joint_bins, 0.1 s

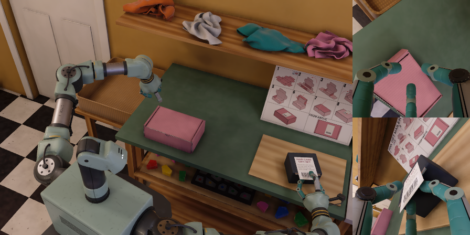R joints 76 58 -120 46 -108 -67 65, 671 -490 83, 86 51 0, 0 0 -100, 34, tips 0 -25 147, 21 12 147, -22 12 147. L joints 112 36 -110 82 114 -82 -108, 658 246 183, 41 2 -91, 91 3 41, 39, tips 0 28 146, 24 -14 147, -24 -14 147. Torso joints 237. Base. Camera -351 -490 1237, 61 38 -69, 54 -84 2

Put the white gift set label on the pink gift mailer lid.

128 128 128 128 128 128 128 43 128 129 128 128 127 128 129 128 128 128 128 128 128 128 128 128 71 128 128 128 128 128 128 128 128 128 128 128 128 128
